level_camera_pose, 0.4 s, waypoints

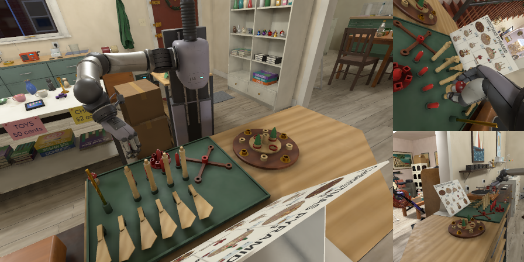R -216 338 434, 0 100 0, 83 0 -57, 18, tips 13 22 104, 18 53 105, 4 52 106, -11 46 102. Base. Camera 485, -4 54 84, 100 7 0
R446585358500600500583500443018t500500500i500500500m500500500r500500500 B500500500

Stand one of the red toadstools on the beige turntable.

R476576363500600500595500467004t501507498i500497499m500497499
